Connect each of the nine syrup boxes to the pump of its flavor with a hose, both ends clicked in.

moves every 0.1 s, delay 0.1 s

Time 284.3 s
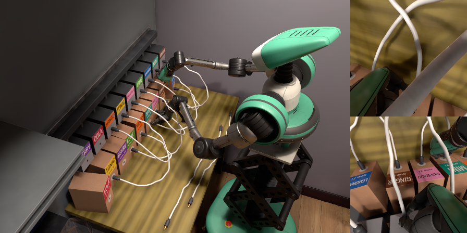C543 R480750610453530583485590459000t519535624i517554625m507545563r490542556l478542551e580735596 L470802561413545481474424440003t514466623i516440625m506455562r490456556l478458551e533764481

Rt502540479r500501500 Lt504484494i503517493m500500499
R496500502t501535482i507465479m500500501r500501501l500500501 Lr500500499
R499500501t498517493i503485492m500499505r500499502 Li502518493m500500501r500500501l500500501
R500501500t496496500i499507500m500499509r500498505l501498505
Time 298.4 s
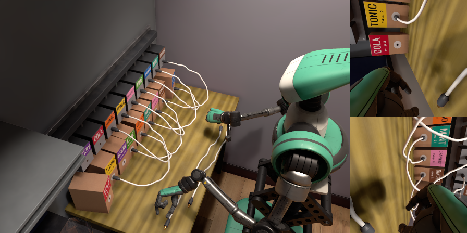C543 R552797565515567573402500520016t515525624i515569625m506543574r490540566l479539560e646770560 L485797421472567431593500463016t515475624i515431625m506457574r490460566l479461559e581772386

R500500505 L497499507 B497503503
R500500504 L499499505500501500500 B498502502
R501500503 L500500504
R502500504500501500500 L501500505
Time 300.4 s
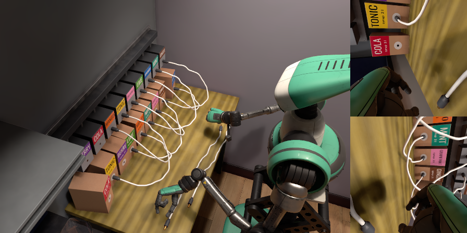C543 R553798566515567573402500520016t515525624i515569625m506543574r490540566l479539560e649763557 L485797422472567431593500463016t515475624i515431625m506457574r490460566l479461559e576775382

R512500512e511487509 L511499512 B507515501
R511500513500501500500e512486508 L511499512 B507515501
R512500513 L512500513 B507516501
R513499512 L512500513 B507516501
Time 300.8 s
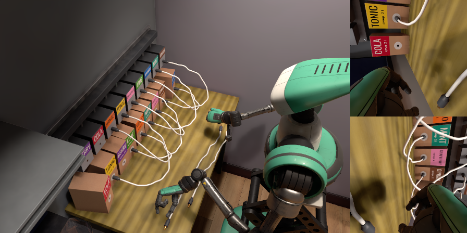C543 R553798566515567572402500520016t515525624i515569625m506543574r490540566l479539560e649757556 L485797422472567431593500462016t515475624i515431625m506457574r490460566l479461559e573776380

R514500513 L512500513e500503506 B508516501
R513500513 L512499514e500502506 B508516500
R512500514 L512499514 B508517501
R513500514 L512500515 B508517501
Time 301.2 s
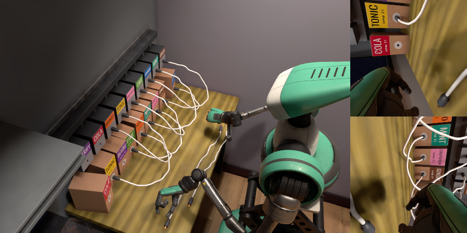C543 R553797566515567573402500520016t515525624i515569625m506543574r490540566l479539560e649751554 L485797422472566431593500462016t515475624i515431625m506457574r490460566l479461559e569777377

R514499513 L513500513 B508517501
R514499513 L513500513 B508517500
R513500514 L512499514 B507517501
R513500513500501500500e509482505 L512500514 B508516501
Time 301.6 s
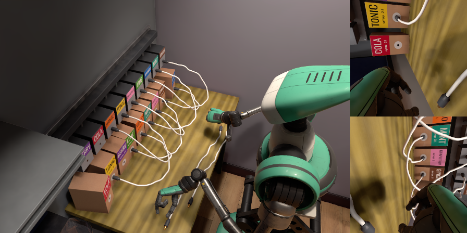C543 R553797566515567573402500520016t515525624i515569625m506543574r490540566l479539560e648743551 L485797422472567431593500462016t515475624i515431625m506457574r490460566l479461559e565778375

R513499513 L512499514 B508516501
R513500513 L512500514 B508516500
R512500513 L511500513 B507516501
R512499512 L512500512 B507515501
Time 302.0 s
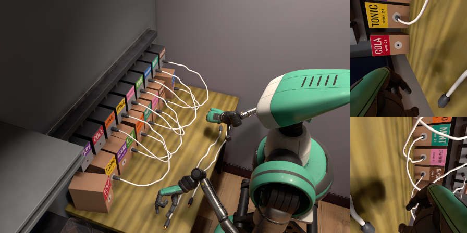C543 R552798565515567572402500521016t515525624i515569625m506543574r490540566l479539560e647736547 L485797422472567431593500463016t515475624i515431625m506457574r490460566l479461559e561779373

R512499512 L511499512 B507515501
R512500512e511493495 L511500512 B507514500
R511500512 L510499511500501500500 B506514501
R510500511 L510500511 B506513501
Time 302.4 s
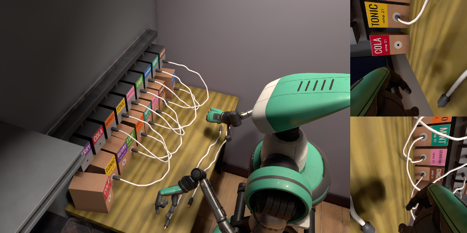C543 R553797565515567572402500521016t515525624i515569625m506543574r490540566l479539560e647733540 L485797421472566431593500463016t515475624i515431625m506457574r490460566l479461559e558780372

R510500510 L510499511 B506513501
R510500509 L509499509 B506512500
R508500509 L507500509 B505511500
R508500508 L507500509 B504510500
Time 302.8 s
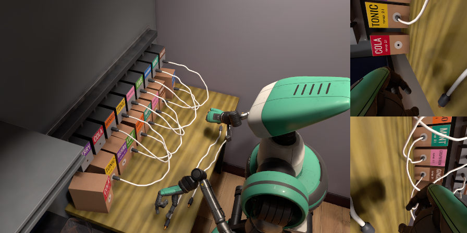C543 R552797565515567572402500520016t515525624i515569625m506543574r490540566l479539560e648732533 L485797421472566431593500462016t515475624i515431625m506457574r490460566l479461559e556780370

R508500507 L507499508 B504509501
R507499507 L507499507 B504508501
R506499506 L506500506 B504507500
R504500506 L505500506 B503507500
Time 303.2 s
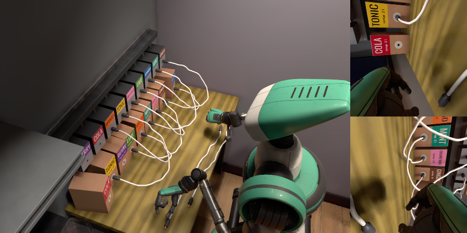C543 R552797565515567573402500520016t515525624i515569625m506543574r490540566l479539560e648731528 L485796421472567431593500462016t515475624i515431625m506457574r490460566l479461559e554781369

R504500505 L504500505 B503506500
R504500504 L503500503 B502505501
R503499502 L502500502 B502504500
R502500502 L502499502
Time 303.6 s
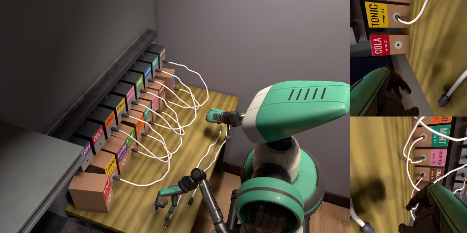C543 R552797565515567573402500520016t515525624i515569625m506543574r490540566l479539560e647731525 L485797421472567431593500462016t515475624i515431625m506457574r490460566l479461559e553781369

L502499502
R501500501
hold
hold
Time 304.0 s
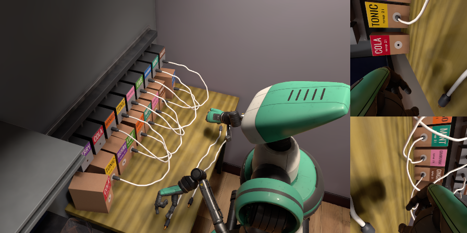C543 R552797565515567573402500520016t515525624i515569625m506543574r490540566l479539560e647731524 L485797421472567431593500462016t515475624i515431625m506457574r490460566l479461559e552781369

hold
Re500503498
Re505514488
Re507525478
